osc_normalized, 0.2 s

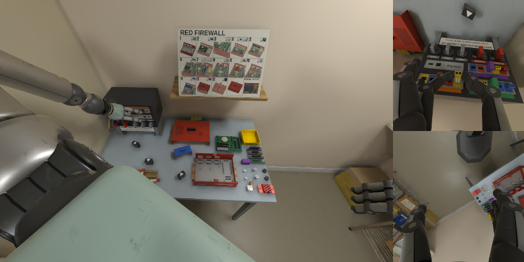R 384 -270 1329, 0 0 -100, 0 100 0, 126, tips 0 -75 145, 23 74 147, 0 74 147, -23 74 147. L 370 673 1113, 50 25 -83, -51 86 -5, 10, tips 0 14 145, 23 -78 145, 0 -14 146, -23 -78 146. Base. Camera 117 45 1656, 53 36 -76, 56 -83 0

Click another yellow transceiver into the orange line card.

[0.000, 0.000, 0.000, 0.000, 0.000, 0.000, -1.00, 0.000, 0.000, 0.000, 0.000, 0.000, 0.000, 0.000, 0.000, 0.000, 0.000, 0.000, 0.000, 0.016, 0.009, -0.003, 0.000, 0.000, 0.000, 1.00, 0.000, 0.000, 0.000, 0.000, 0.000, 0.000, 0.000, 0.000, 0.000, 0.000, 0.000, 0.000, 0.000, 0.000, 0.000]
